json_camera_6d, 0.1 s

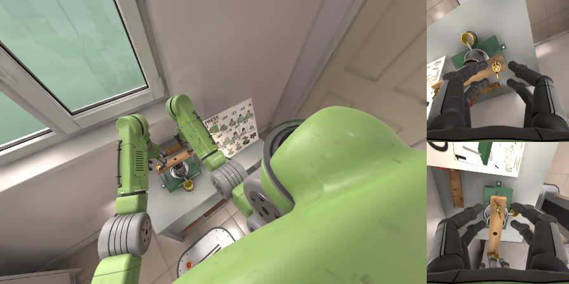R -124 21 752, 0 59 81, 68 59 -43, 49, tips 18 -33 146, 18 32 147, -18 32 147, -18 -32 146. L -262 102 695, 0 60 80, -98 14 -11, 34, tips 19 25 146, 18 -26 146, -18 -25 146, -18 26 146. Base. Camera 853, 0 -59 -81
{"right": {"position": [-0.124, 0.021, 0.752], "rotation": [0.731, -0.548, 0.406, 0.682, 0.592, -0.430], "gripper": 0.049, "thumb": [0.018, -0.033, 0.146], "index": [0.018, 0.032, 0.147], "middle": [-0.018, 0.032, 0.147], "ring": [-0.018, -0.032, 0.146]}, "left": {"position": [-0.262, 0.102, 0.695], "rotation": [0.183, 0.790, -0.585, -0.983, 0.144, -0.113], "gripper": 0.034, "thumb": [0.019, 0.025, 0.146], "index": [0.018, -0.026, 0.146], "middle": [-0.018, -0.025, 0.146], "ring": [-0.018, 0.026, 0.146]}, "base": [0.000, 0.000, 0.000]}

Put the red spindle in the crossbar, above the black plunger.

{"right": {"position": [-0.152, 0.009, 0.731], "rotation": [0.737, -0.542, 0.404, 0.676, 0.596, -0.434], "gripper": 0.052, "thumb": [0.018, -0.034, 0.146], "index": [0.018, 0.034, 0.147], "middle": [-0.018, 0.034, 0.147], "ring": [-0.018, -0.034, 0.146]}, "left": {"position": [-0.286, 0.095, 0.670], "rotation": [0.183, 0.789, -0.587, -0.983, 0.145, -0.113], "gripper": 0.035, "thumb": [0.019, 0.025, 0.146], "index": [0.018, -0.026, 0.146], "middle": [-0.018, -0.025, 0.146], "ring": [-0.018, 0.026, 0.146]}, "base": [0.000, 0.000, 0.000]}
